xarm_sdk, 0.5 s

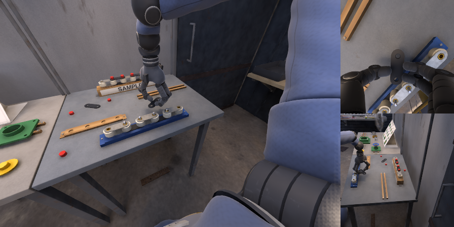R 580 -173 72, 1 0 -100, -81 -59 -1, 24, tips 0 -25 159, 15 22 160, -15 22 160. Base. Camera 131 -41 384, 69 -33 -64, -43 -90 0
arm.set_servo_cartesian([579.7, -173.3, 71.8, -179.5, -0.6, -53.8])
arm.set_gripper_position(135)
arm.move_thumb(0.0, -24.7, 158.6)
arm.move_index(15.2, 22.0, 160.2)
arm.move_middle(-15.2, 22.0, 160.2)
base.move(0.0, 0.0, 0.0)

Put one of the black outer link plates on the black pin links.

arm.set_servo_cartesian([529.1, -70.0, 89.5, -179.5, 0.2, -78.3])
arm.set_gripper_position(54)
arm.move_thumb(0.0, -17.9, 155.3)
arm.move_index(15.2, 16.4, 157.6)
arm.move_middle(-15.2, 16.4, 157.5)
base.move(0.0, 0.1, 0.0)
